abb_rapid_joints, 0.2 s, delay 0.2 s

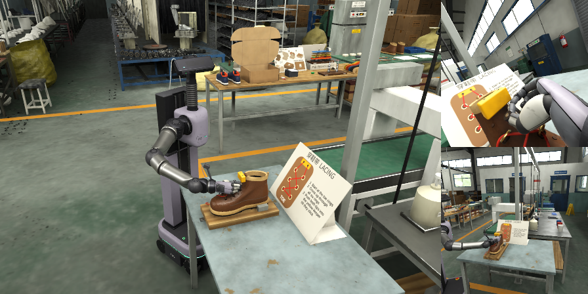R joints 72 65 103 72 -2 -35 -20, 630 -250 175, 22 96 -17, 97 -19 16, 0, tips 15 33 90, 16 44 91, 6 37 57, -8 35 50. Torso joints 677. Base. Camera 1419 -1216 968, -62 65 -44, 73 68 -1
MoveAbsJ [71.9,65.4,102.9,71.6,-1.9,-35.1,-20.0], vmax, fine, tool0;
g_MoveTo 0.0;
Set_thumb [14.9,33.0,90.1];
Set_index [15.9,44.0,91.3];
Set_middle [5.6,36.5,56.8];
Set_ring [-8.1,34.7,50.3];
Set_torso [676.9];
Set_base [0.0,0.0,0.0];

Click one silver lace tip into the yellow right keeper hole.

MoveAbsJ [60.3,64.1,115.9,71.6,10.5,-38.4,-33.4], vmax, fine, tool0;
Set_thumb [14.9,34.9,90.1];
Set_index [16.4,41.1,89.5];
Set_middle [5.6,36.5,56.4];
Set_ring [-8.2,34.7,49.9];
